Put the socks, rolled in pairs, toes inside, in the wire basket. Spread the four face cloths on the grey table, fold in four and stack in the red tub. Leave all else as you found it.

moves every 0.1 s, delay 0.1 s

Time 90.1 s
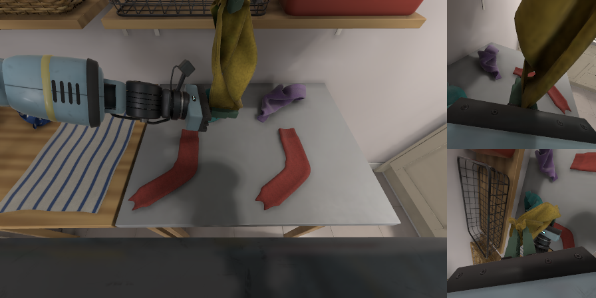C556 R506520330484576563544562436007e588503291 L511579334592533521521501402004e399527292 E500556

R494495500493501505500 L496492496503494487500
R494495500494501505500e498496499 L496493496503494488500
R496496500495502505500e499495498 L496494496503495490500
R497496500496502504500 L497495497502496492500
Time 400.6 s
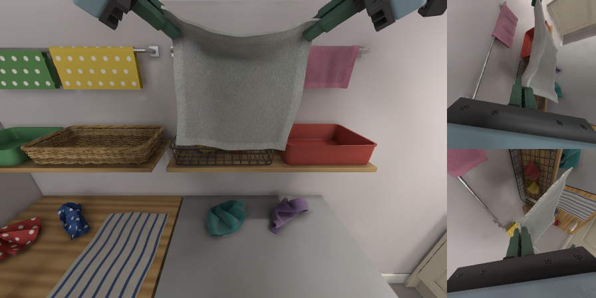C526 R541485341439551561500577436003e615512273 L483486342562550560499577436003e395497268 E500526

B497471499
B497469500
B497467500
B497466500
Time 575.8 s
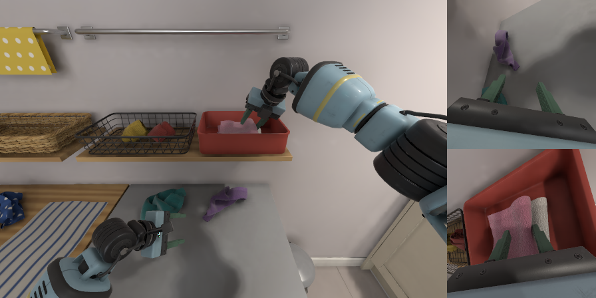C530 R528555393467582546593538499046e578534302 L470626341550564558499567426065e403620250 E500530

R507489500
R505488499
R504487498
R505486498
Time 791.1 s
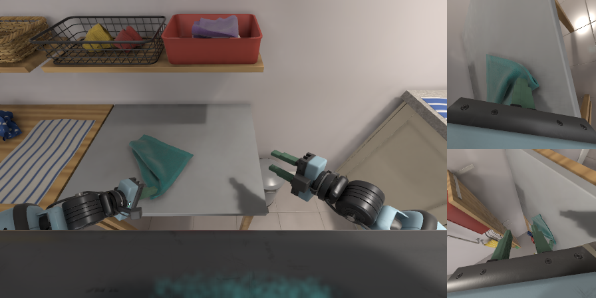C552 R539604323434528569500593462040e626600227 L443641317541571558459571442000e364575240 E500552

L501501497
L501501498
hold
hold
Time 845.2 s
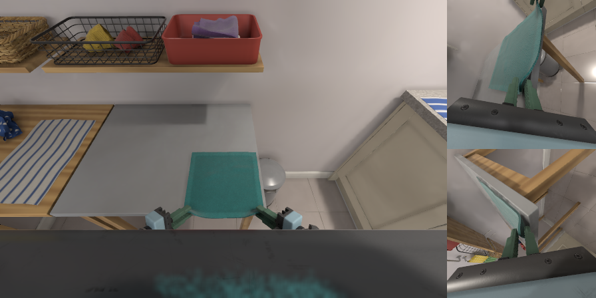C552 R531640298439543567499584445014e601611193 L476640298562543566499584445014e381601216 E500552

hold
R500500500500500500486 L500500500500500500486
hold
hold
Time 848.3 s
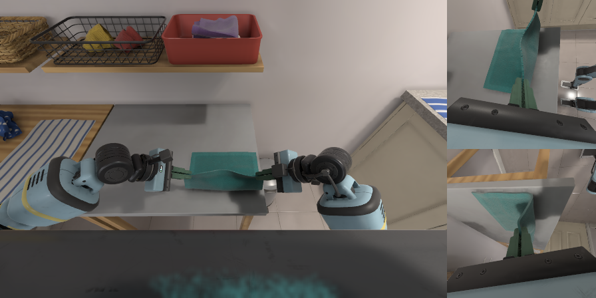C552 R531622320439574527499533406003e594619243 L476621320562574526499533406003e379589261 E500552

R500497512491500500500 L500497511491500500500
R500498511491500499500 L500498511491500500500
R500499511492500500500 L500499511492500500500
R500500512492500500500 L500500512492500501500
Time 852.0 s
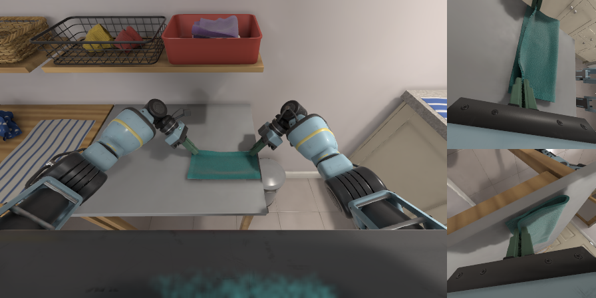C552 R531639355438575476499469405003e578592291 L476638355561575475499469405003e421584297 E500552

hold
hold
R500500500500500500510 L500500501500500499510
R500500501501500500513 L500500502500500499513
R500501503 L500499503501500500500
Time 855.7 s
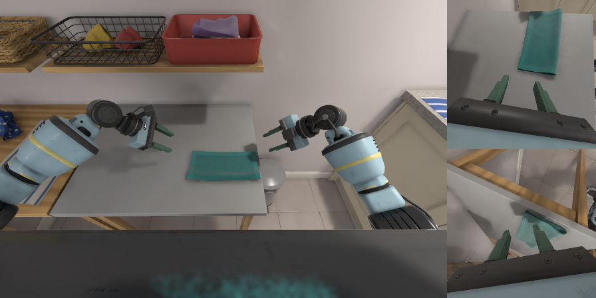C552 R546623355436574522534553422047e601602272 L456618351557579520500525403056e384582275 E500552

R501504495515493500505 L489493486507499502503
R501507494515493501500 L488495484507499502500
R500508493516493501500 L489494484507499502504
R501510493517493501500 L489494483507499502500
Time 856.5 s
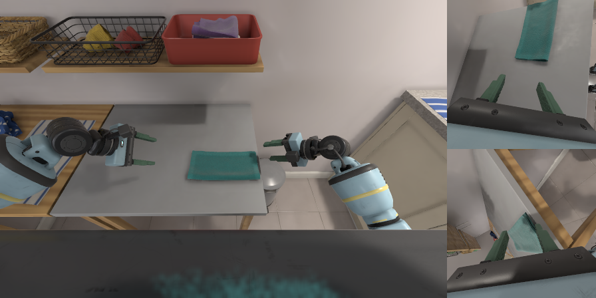C552 R546630350428557540546582465059e605610255 L445613336551576539500546411070e369575257 E500552

R500511494514494501500 L490495484507500502503
R500511494513494501500 L491496485506500501500
R500511495512495500505 L492496486505499501503
R500509496510496500500 L494497488504499501500
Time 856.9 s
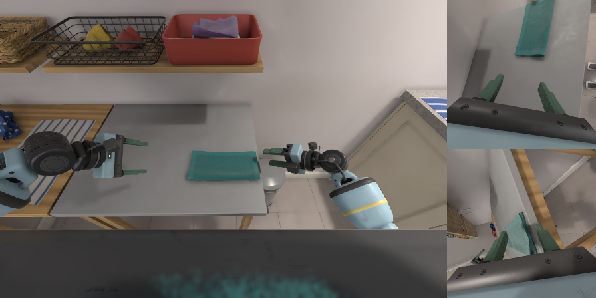C552 R546636347424547544547587487064e605613248 L441611329549573547500554416076e362567248 E500552

R500506496508497500500 L495498491503500501504
R500505497505498500500 L496499494502500501500
R500503498503498500500 L497499496
L499499498501500500500
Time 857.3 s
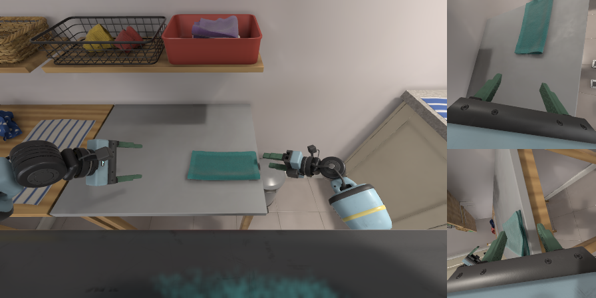C552 R546638346422543546547588499064e603614245 L439610326548572551500558418080e360562243 E500552

R500501500500500500503
hold
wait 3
R499501500
R497504500
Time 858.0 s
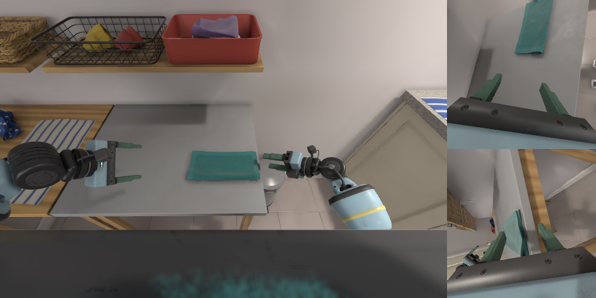C552 R546638346422542546547588499067e603614244 L439609325548571551500558419080e359561242 E500552

R496507501501500501500
R495508501
R494509501
R493509501
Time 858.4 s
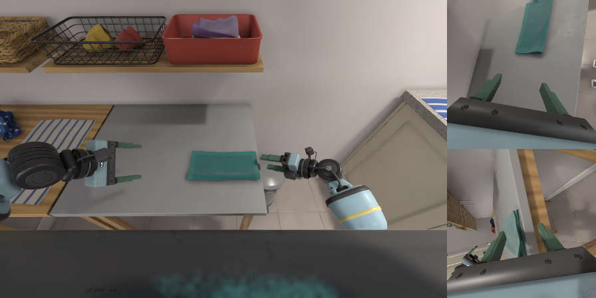C552 R544641346421541546547588500067e601615244 L439609325548571551500558419080e359561242 E500552

R492508501
R492507500
R490506500
R489506501
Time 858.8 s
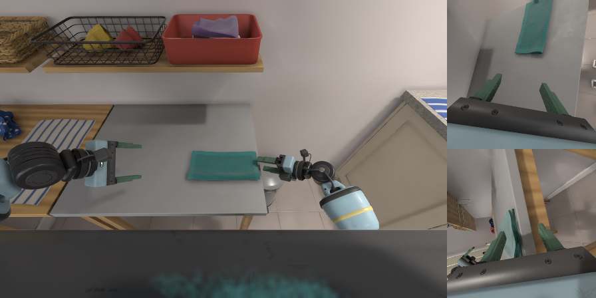C552 R541645346421541546546589500067e599616245 L439609325548571551500558419080e359561242 E500552

R491504501
R494503500
R496502500
hold
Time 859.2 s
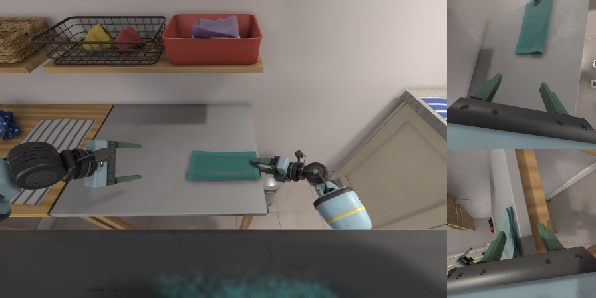C552 R537647346421541546547589500067e596617246 L439609325548571551500558419080e359561242 E500552

hold
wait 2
R501501500
R501502500
R500504500
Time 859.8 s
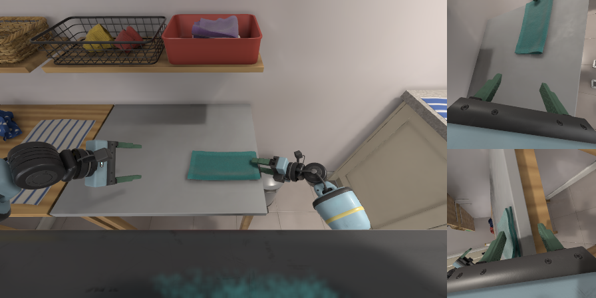C552 R537647347421541546547588500067e596617246 L439609325548571551500558419080e359561242 E500552

R500505500
R500505500
R500506500
R500506500
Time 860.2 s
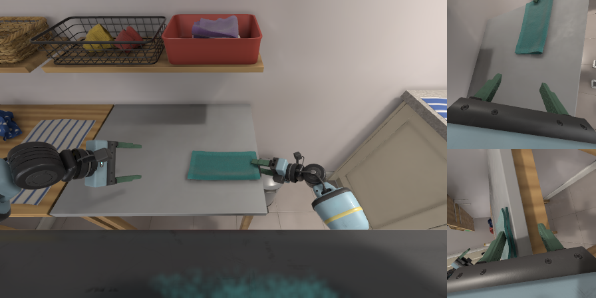C552 R537649347421541546546589500067e596618246 L439609325548571551500558419080e359561242 E500552

R500506500500500499500
R500500500500500499500
hold
hold
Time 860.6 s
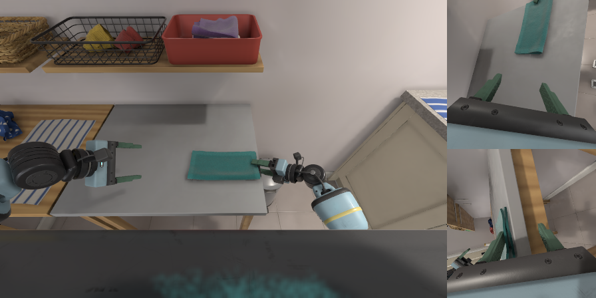C552 R537650347421541546546589500067e595618246 L439609325548571551500558419080e359561242 E500552

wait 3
R501501500
R501501499499500499500
R502501499
R503501500500500499500
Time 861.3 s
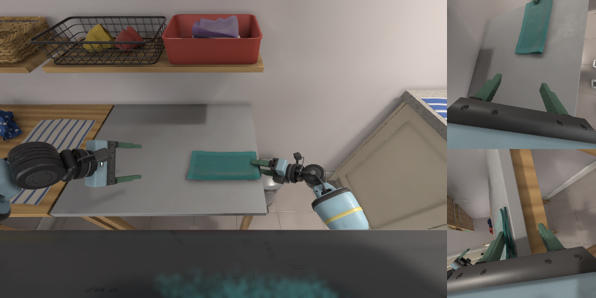C552 R537650346422542546547588500067e596618246 L439609325548571551500558419080e359561242 E500552

R506501500
R508501500
R509501500
R509501500
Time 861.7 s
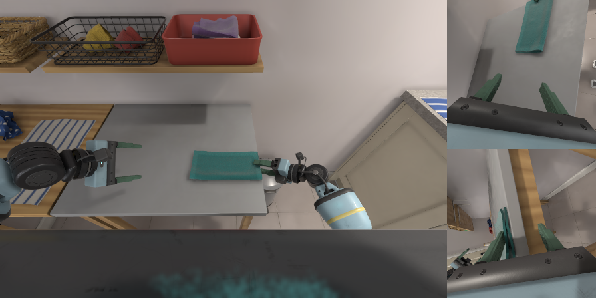C552 R539650346422542546547588500067e597617246 L439609325548571551500558419080e359561242 E500552

R509501500
R509501500
R507501500
R505501500
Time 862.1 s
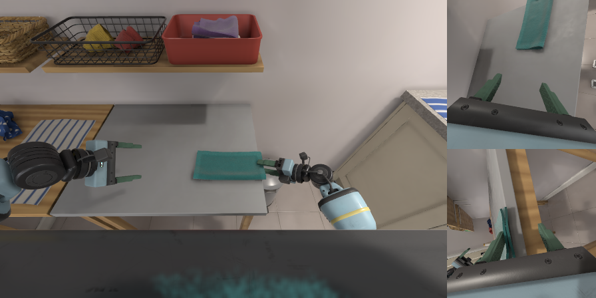C552 R543650346422542546547588500067e598617245 L439609325548571551500558419080e359561242 E500552

hold
hold
hold
R501499500499500500497
R501498500
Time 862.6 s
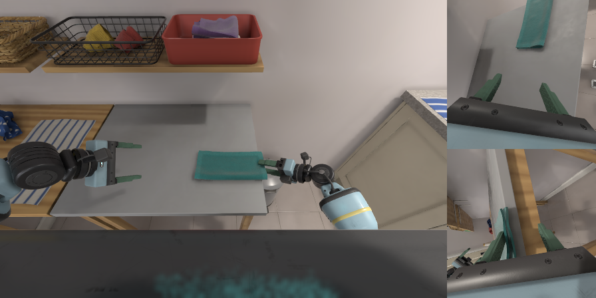C552 R544650346422542546547588500067e599616245 L439609325548571551500558419080e359561242 E500552

R500496500500500500495
R499495500500500500493
R497495500
R496494500500500500495
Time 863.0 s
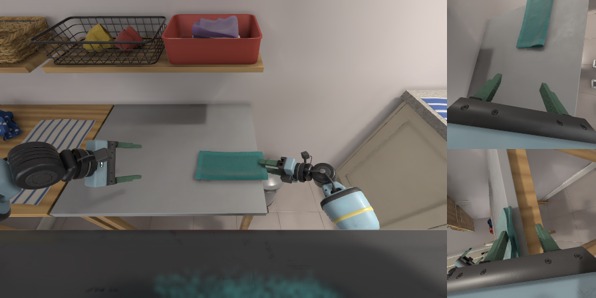C552 R544648346422542546547588499058e599616245 L439609325548571551500558419080e359561242 E500552

R494494499
R494494498500500500496
R494494498
R495494499500500500495
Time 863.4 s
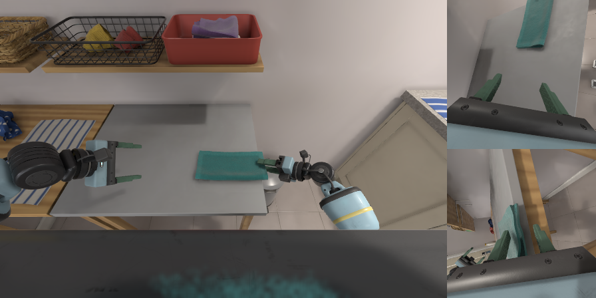C552 R541645346422542546547588499049e600616245 L439609325548571551500558419080e359561242 E500552

R497495500
R499496500500500500494
R501496500
R501497500500500500495
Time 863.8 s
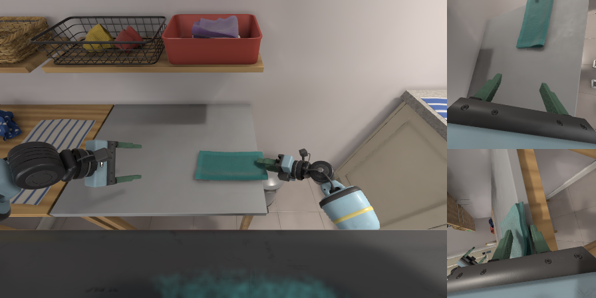C552 R540643346422542546547588499038e600616245 L439609325548571551500558419080e359561242 E500552

R501497500
R501497500500500500496
R501497500
R501497500500500500496
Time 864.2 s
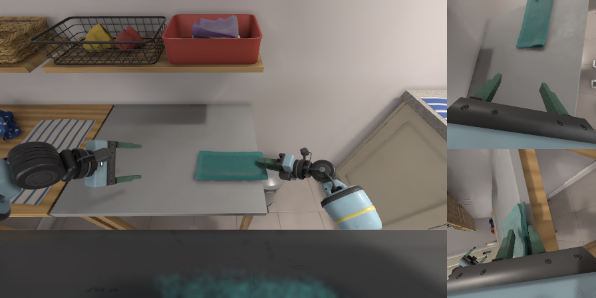C552 R540642345422542546547588499029e601615245 L439609325548571551500558419080e359561242 E500552

R500497500
R500497500
R499496500
R498496500501500500495
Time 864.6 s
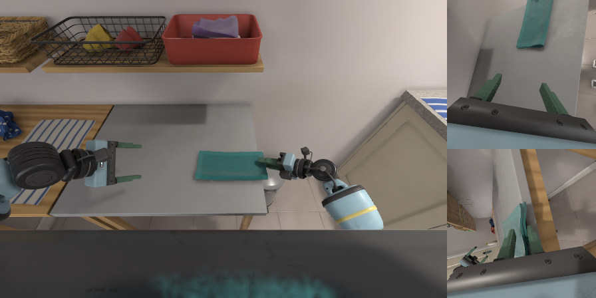C552 R541640345422542546547588499025e601615245 L439609325548571551500558419080e359561242 E500552

R497497500
hold
R499499500
R499499500499500500480
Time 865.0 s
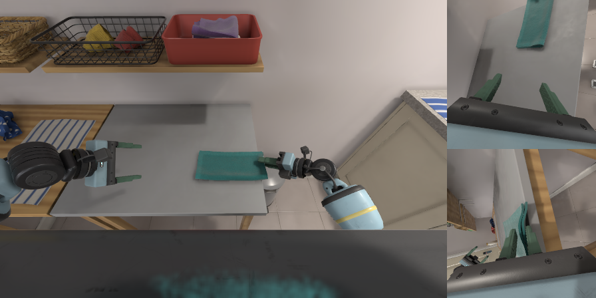C552 R540639345422542546547588500020e601615245 L439609325548571551500558419080e359561242 E500552

hold
R500500500
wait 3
R501500500
R503500500
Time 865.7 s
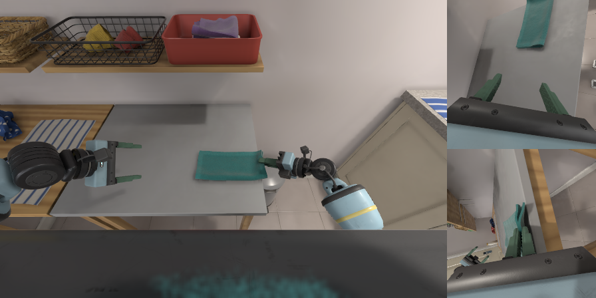C552 R540639345422542546547588499005e601615245 L439609325548571551500558419080e359561242 E500552

R505499500500499499500
R507498500
R509497500500500498500
R510498500
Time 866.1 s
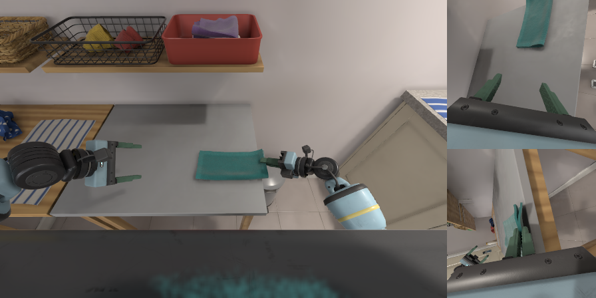C552 R541638345422543545548588499005e603614245 L439609325548571551500558419080e359561242 E500552

R510497500500500498500
R511497500500499497500
R512496500501499497500
R512496500500500498500
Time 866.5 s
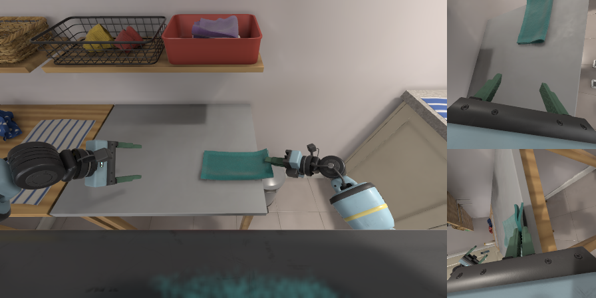C552 R546637345423546545551586499005e606613245 L439609325548571551500558419080e359561242 E500552

R512496500500500497500
R511496500500499497500
R510495500500499497500
R512494500500500496500
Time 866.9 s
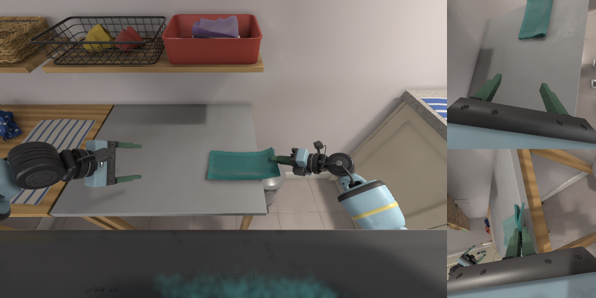C552 R551635345425548545554584500005e609611245 L439609325548571551500558419080e359561242 E500552

R513493500500500495500
R513492500500500495500e507495501
R514491501500500495500
R514490501500500494500
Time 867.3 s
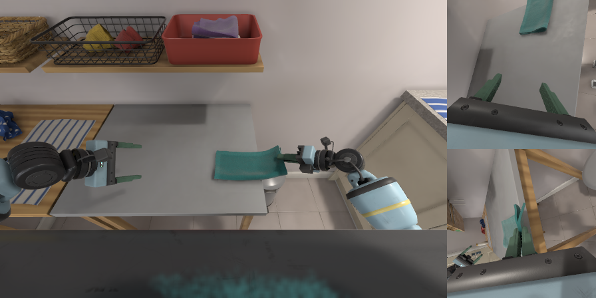C552 R557632345428553544560580500005e613608245 L439609325548571551500558419080e359561242 E500552

R513489500500500494500
R512489500500500494500
R511490500500500493500
R509490500500500493500
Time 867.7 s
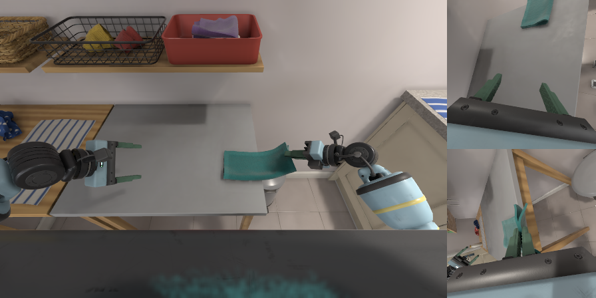C552 R563627345433560545566575500005e618604246 L439609325548571551500558419080e359561242 E500552

R507490500500500493500
R505490500500500493500
R503491500500500493500
R501491500500500493500
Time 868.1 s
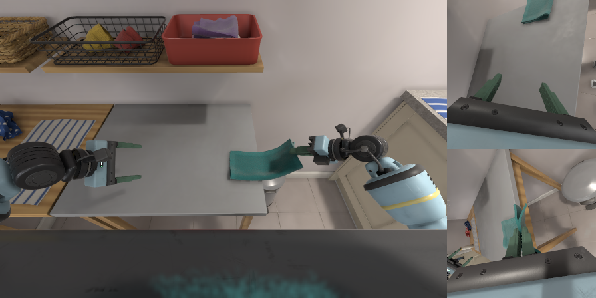C552 R566623345440566545574567500005e621600248 L439609325548571551500558419080e359561242 E500552

R500491500500500493500
R499492500500500493500
R498492501500500492500
R497493500500500491500
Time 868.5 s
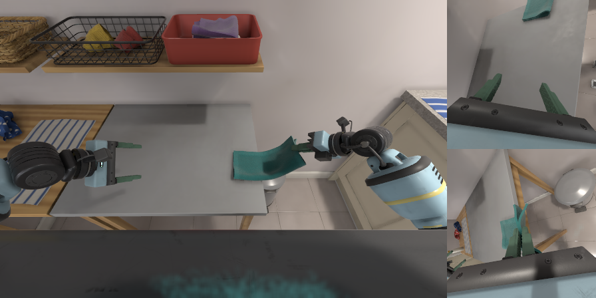C552 R566619345447572545581559500005e622598251 L439609325548571551500558419080e359561242 E500552

R495493500500500491500
R492494500500500491500
R488494500500500490500
R486494500500500489500
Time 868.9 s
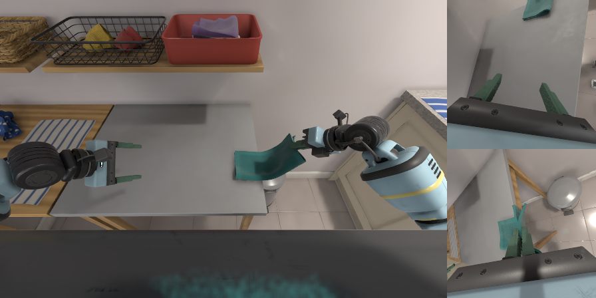C552 R564616345458579544588548499005e622596256 L439609325548571551500558419080e359561242 E500552

R484494500500500489500
R483494500500500490500
R483494500500500490500
R483496500500500490500
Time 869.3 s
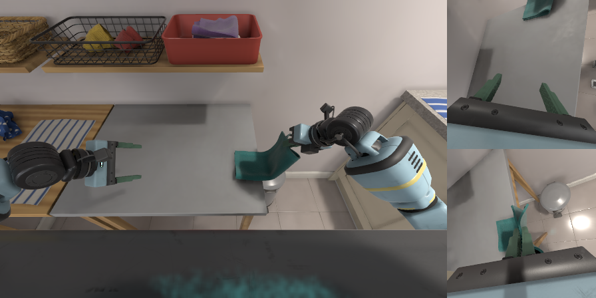C552 R557614345471585544594533499005e617596264 L439609325548571551500558419080e359561242 E500552

R483497500500500490500
R484498500500500490500
R486500500500500492500
R487501500500500492500
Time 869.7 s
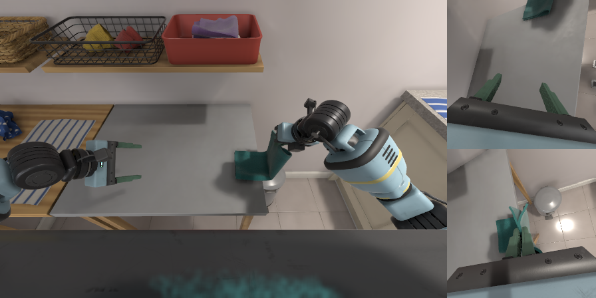C552 R550612345484588544598518499005e610595273 L439609325548571551500558419080e359561242 E500552

R487502499500500492500
R487503500500500493500e489495513
R487504500500500493500e494490514
R487505500500500493500e494488515
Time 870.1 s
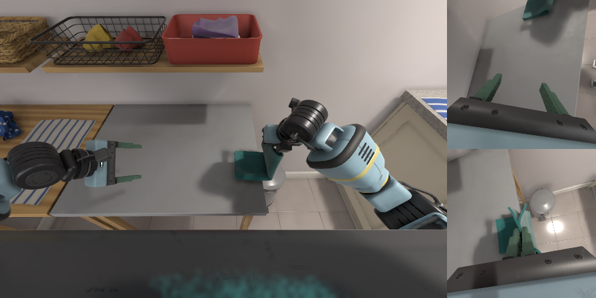C552 R544613345494590544600507499005e604594278 L439609325548571551500558419080e359561242 E500552

R488506499500499494500e494488514
R488506499500499494500e493488514
R488506499500500494500e492488514
R488506499500500494500e491488514
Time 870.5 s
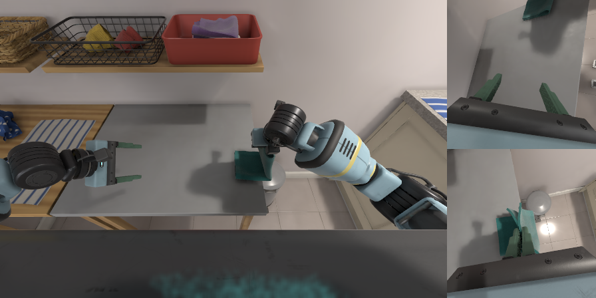C552 R538616345503590544600496500005e601589285 L439609325548571551500558419080e359561242 E500552

R488507500500500495500e490488513
R488507500500500495500e490488513
R488507499500500496500e490489512
R489509499499500496500e489490511
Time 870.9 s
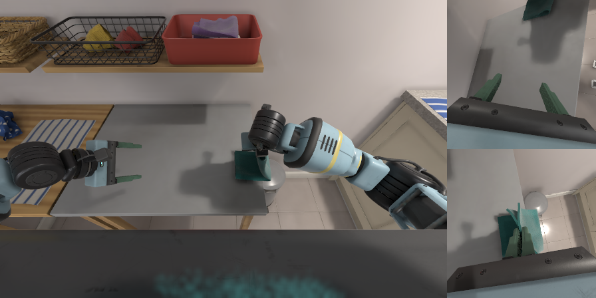C552 R533619345511589545599488499005e597584291 L439609325548571551500558419080e359561242 E500552

R489509500500500496500e489489510
R488511499500500496500e488489510
R489512499500500496500e488492509
R489512499500499497500e488496507
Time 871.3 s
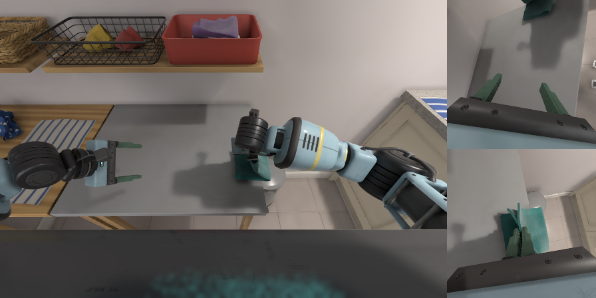C552 R528623345516588544598482499005e592579296 L439609326548571551500558419080e359561242 E500552

R491511500500500497500e489496506
R492511500500500497500e489494506
R493512500500500497500e489497504
R494512500500500497500
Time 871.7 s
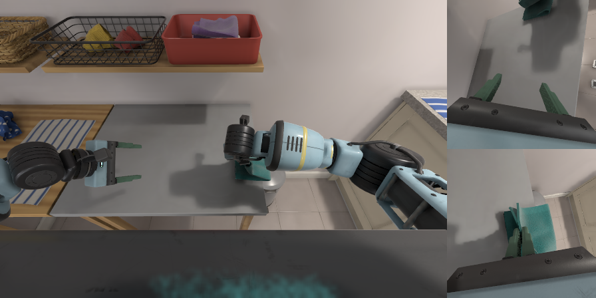C552 R524628345520587544597478499005e586577299 L439609325548571551500558419080e359561242 E500552

R496511499
R496508499500500498500
R498504500
hold
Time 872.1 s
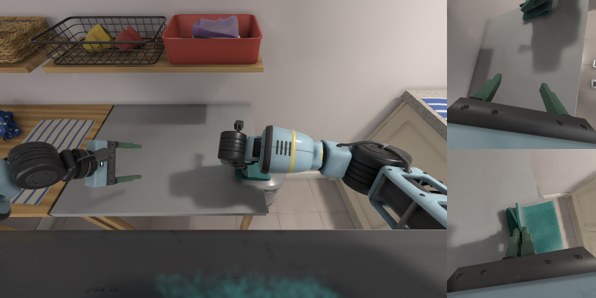C552 R522633345523587544597474499005e582578299 L439609325548571551500558419080e359561242 E500552

hold
hold
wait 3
R499501500
R498502500
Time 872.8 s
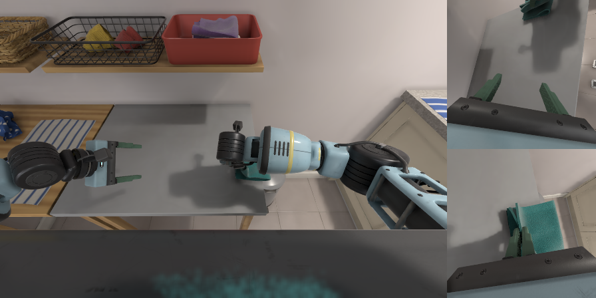C552 R522633345524586544597474499005e582578299 L439609325548571551500558419080e359561242 E500552

R497504500499500500500
R497504500
R497504500
R498503500
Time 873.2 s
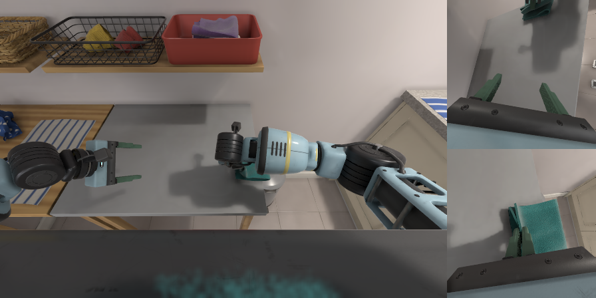C552 R520635345524587543597474499005e581579299 L439609325548571551500558419080e359561242 E500552

hold
hold
R499500500500500501510
R498500500500500501514
R497500500
